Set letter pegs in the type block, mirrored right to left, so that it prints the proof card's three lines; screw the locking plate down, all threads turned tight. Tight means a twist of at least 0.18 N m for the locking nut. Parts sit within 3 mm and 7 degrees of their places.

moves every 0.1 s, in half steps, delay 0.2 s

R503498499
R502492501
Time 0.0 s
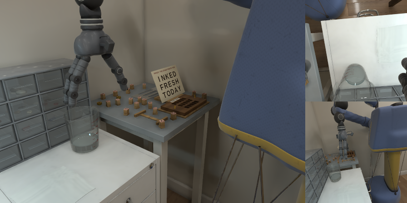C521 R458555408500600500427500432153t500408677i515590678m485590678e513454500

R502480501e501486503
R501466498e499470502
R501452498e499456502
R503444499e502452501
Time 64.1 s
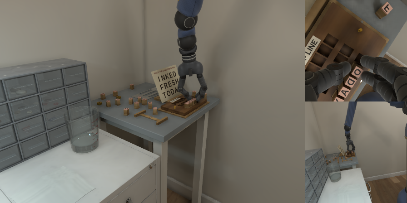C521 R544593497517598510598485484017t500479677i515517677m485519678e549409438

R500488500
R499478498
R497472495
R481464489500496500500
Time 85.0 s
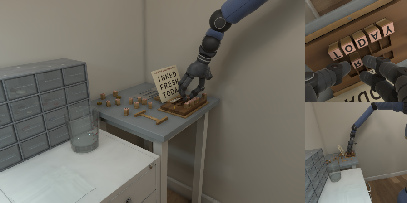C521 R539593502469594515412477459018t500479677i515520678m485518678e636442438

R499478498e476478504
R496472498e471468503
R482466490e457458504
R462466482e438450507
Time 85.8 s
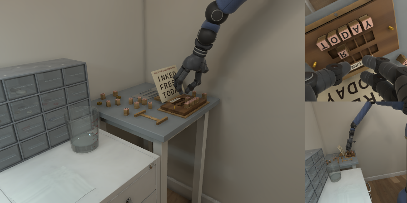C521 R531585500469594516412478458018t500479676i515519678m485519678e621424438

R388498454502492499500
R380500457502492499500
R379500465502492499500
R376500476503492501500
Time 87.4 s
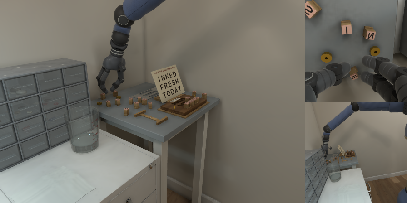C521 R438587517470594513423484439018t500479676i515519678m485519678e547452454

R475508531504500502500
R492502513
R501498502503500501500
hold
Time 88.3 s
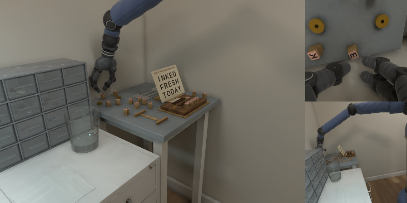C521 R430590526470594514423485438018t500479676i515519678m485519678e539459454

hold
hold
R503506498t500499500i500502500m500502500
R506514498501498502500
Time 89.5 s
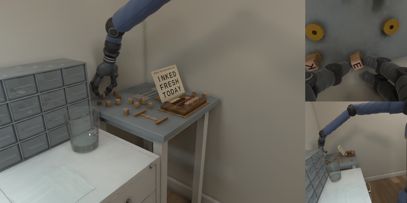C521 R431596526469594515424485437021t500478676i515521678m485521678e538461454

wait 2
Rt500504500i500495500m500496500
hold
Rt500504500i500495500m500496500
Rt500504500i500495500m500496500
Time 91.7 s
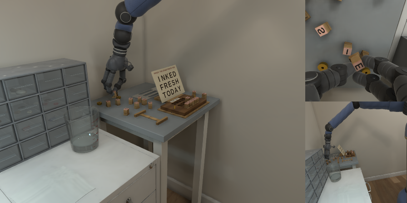C521 R452585500476597507443492418002t500487675i515518678m485505674e556440453

R602484440490454485500t500506498i500487495m500502501
R610484456488454486500i500488495
R616484476490454488500t500505498i500489496m500502501e514462486
R619486496488454489500e510468486
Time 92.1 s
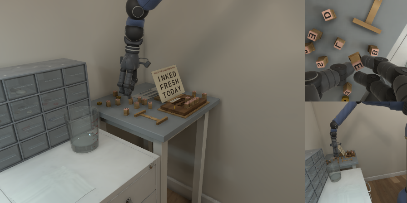C521 R472583485486599496471492405004t500486676i515517678m485507675e562427449

R619486513486456490500t500504498m500502500
R619486527486456490500
R617488535488460493500t500506498i500488496m500500501
R618492537487464494500t500508497i500487495m500498500
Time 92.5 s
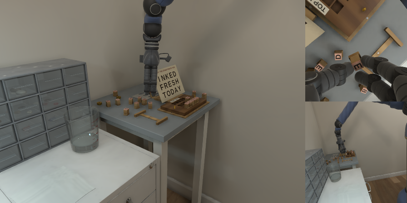C521 R497580485496599486503486401005t500485676i515517678m485509675e567417444

R614496538488468496500t500510496i500486495m500496499
R600506532491474497500t500509497m500497499
R577516526493482497500t500508497i500488495m500499499
R550524515496490498500t500506498i500488496m500501501
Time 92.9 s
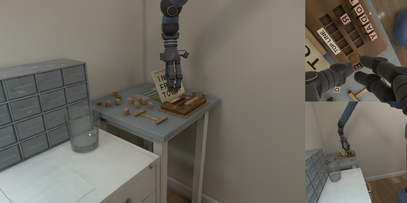C521 R521580492503597477528477407004t500486676i515516678m485507675e566413442

R527522508t500505498i500489496m500503501
R510510501t500504498i500490496
Rt500504499i500490497m500503501
Rt500504499i500491497
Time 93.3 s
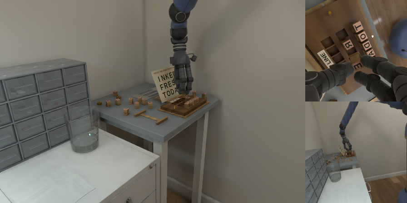C521 R531585496506597475534474409005t500485676i515517679m485508676e564415443

Rt500505498i500489496m500501500
Ri500490496
Rt500505498i500491497
R498498497
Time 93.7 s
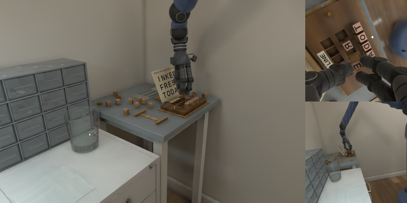C521 R531585496506597475534475409006t500485676i515516678m485510676e564416443

R498498497t500506498i500490496m500499500
hold
hold
R503512498502496503500
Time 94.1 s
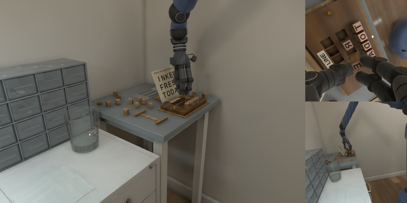C521 R531585496506597475534475409006t500485676i515516679m485509676e564416443

R505526497
R504528499504496502500
R503522501503498501500t500505498i500491496m500501500
R502514499
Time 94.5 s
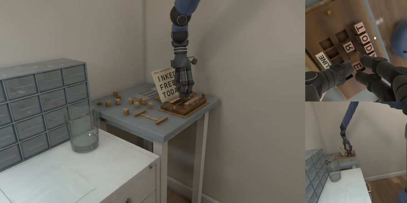C521 R531590496505597477536477410006t500485676i515516678m485509676e564418445

R502508499i500491497
R499502498i500490496
R498498497t500507498i500489496m500499500
R495498496
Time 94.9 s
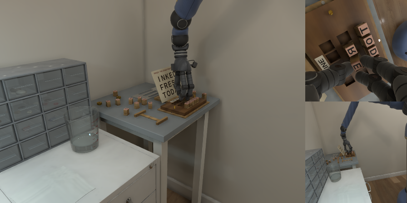C521 R532592496505597477536477410006t500485676i515516678m485510676e564420445

hold
R500500500494500506500t500506498
R506500501490502514500t500505498i500491497m500501500
R508500502489502517500t500504498
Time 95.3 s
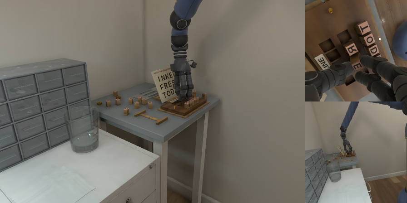C521 R531593496504597476537476410005t500485677i515516678m485509676e565421446

R509498503489502517500t500503499i500492498m500502501
R508500502489500517500
R507500503489500517500t500505498i500491496
R504498499t500504498i500492497
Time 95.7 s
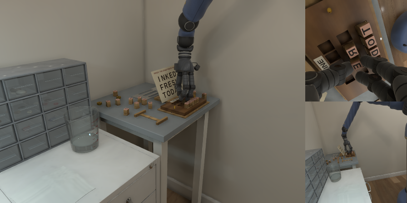C521 R532593496493595469538473412007t500484677i515516679m485510676e571423447

Ri500493497m500501500
hold
Rt500505498i500492497m500500499
Rt500507497i500491496m500498499
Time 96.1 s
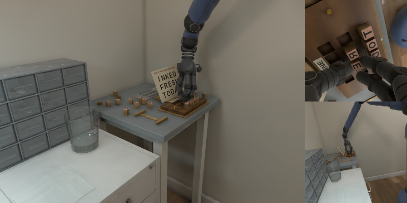C521 R533593497488593465540472413007t500484677i515515678m485511677e577426449

Rt500508497i500490496m500497499
Rt500504499i500495498m500499500
Rt500499500i500500501m500501500
Rt500498500i500501500m500504501
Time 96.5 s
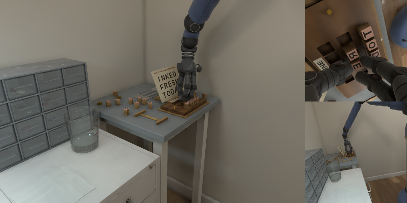C521 R533593497488593465540472413006t500484676i515515678m485509676e577426449

Rt500497500i500503500m500505501
Rt500497500m500505501
Ri500503500m500503500
Ri500503500
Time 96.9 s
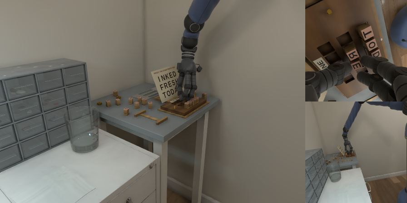C521 R533593497488593465540472413012t500481677i515517678m485513677e577426449

hold
Rm500501500
R499498498
R497494499
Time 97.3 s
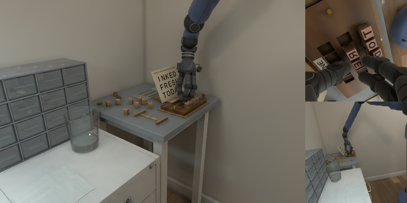C521 R533593497488593465540472413015t500480677i515519678m485515677e577426449

R497490499
R497482499m500501500
R499476498i500499500m500502501
R493464497500502500500m500503501
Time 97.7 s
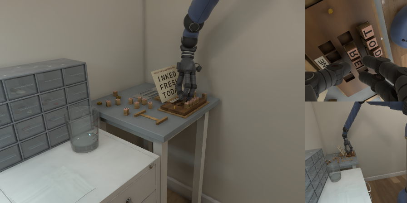C521 R533592497488593465540472413016t500480677i515520678m485516677e577426448

R483452492502506499500
R458450484506520494500e511480491
R427460476509540489500e516488495
R406476471513556487500e514500500
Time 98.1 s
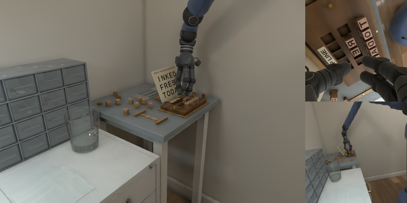C521 R530585496488594467536473411017t500480677i515519678m485518677e578421446

R404490470516566487500e511512505
R405500472517570489500
R406506474517570493500
R402508476515568497500
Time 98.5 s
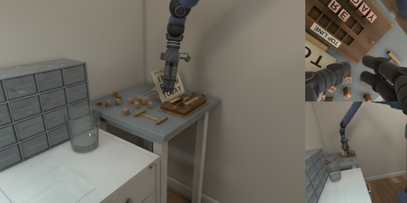C521 R511581491485597482493481402017t500480677i515519678m485519678e583418445

R395510483514566500500
R390512503511550502500
R387514532508528502500
R404514558503510501500
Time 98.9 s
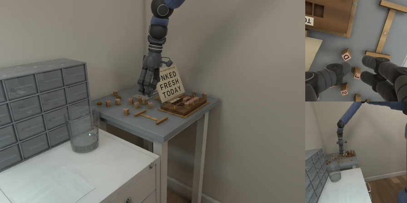C521 R489583488483599500447491416017t500480677i515519678m485519678e582424447

R431514577
R457512576
R477516556503500501500
R488514532
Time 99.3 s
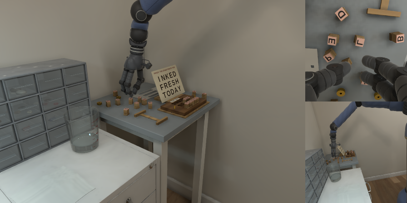C521 R471587502483599502441491420017t500480677i515519678m485519678e566435452

R496506512
hold
R503496498
hold
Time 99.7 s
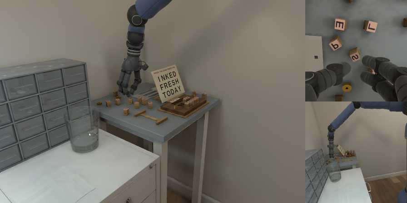C521 R468589508483599503440492420017t500480677i515519678m485519678e560439453

hold
hold
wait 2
R502512499t500498500i500502500m500502501
R503530501
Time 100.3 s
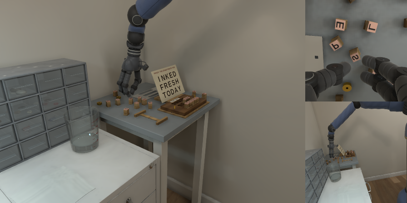C521 R468589508483598503441492420017t500480677i515519678m485519678e560439453

R502534499m500502500
R502526499
hold
R503500498
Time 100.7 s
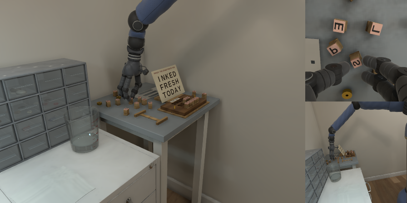C521 R468595508483598503441492420021t500478677i515521678m485520678e558442453

hold
hold
Rt500505500i500495500m500496500
hold
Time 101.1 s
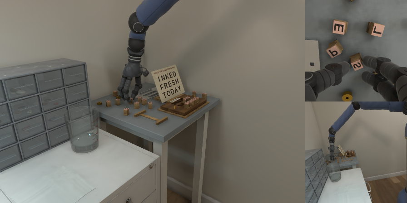C521 R468596508483598503441492420021t500478677i515521678m485521678e558443454

Rt500505500i500495500m500496500
Rt500504500i500496500m500495500
Rt500505498i500496498m500497499
Rt500514494i500489495m500491496
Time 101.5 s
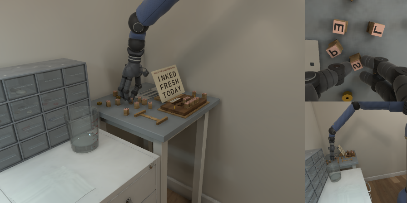C521 R468597508483598503441492420012t500482677i515517679m485517678e558443454

R501496497t500520490i500483492m500487494
R501490497t500516493i500484494m500491496
R501480497i500481493m500495498
R506460491500496500500t500511495m500499500e507496500
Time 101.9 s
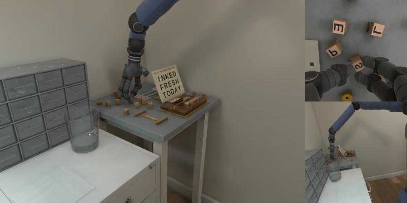C521 R468596508483598503441492420002t500488675i515518678m485506673e558443454

R517444479501490497500t500510496i500482493m500500501
R541440449499478491500t500509496i500484494m500501501
R560452420498462487500t500508497m500502501
R574470408496450483500t500507497i500486495m500502501
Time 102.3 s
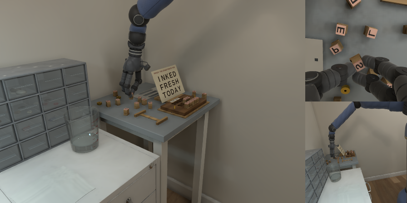C521 R471588505484599503445494417001t500488675i515518679m485504673e562438453

R582486410494444480500t500506498m500503501
R594496431493440478500t500506498i500485495
R606496457491438479500t500505498m500502501
R617496488487438480500i500486495
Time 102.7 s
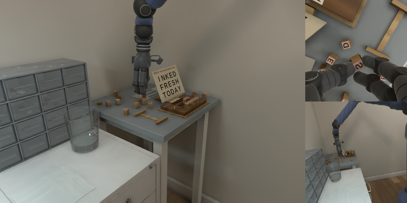C521 R487583487496600498478497402003t500487675i515518679m485507674e565424447

R620496512486442483500t500505498i500489496m500502501e470478487
R614498528486450486500e471492493
R603500533488460489500t500505498i500488496
R578508528493476493500
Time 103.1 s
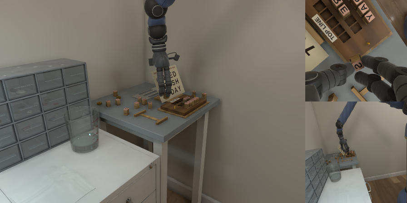C521 R512583486511599492521490403005t500486676i515517679m485509675e562414442

R553512518497488495500i500489496m500501500
R527508508
R511502502499498498500
hold
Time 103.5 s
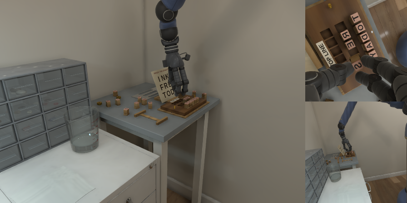C521 R527585491517598489536484408005t500486676i515517679m485510676e560412441

hold
R501512497499502496500t500507497i500487495m500498500
R502526496499504491500
R502530499499502491500
